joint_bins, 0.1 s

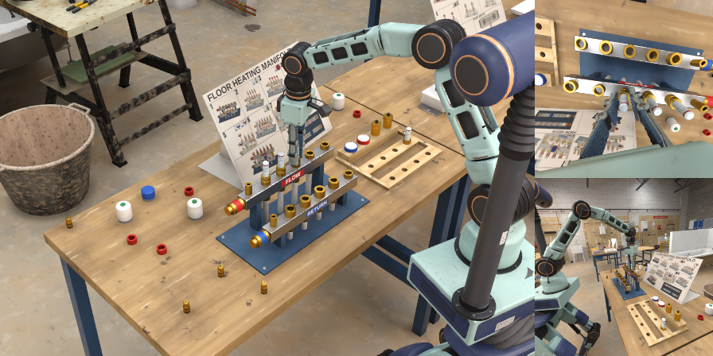R joints -10 33 20 86 -12 63 172, 526 222 175, 0 0 -100, -65 76 0, 24. Torso joints 324. Base. Camera -743 958 1253, 70 -36 -62, -46 -89 0

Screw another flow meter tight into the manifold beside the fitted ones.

128 128 128 128 128 128 128 64 128 128 128 128
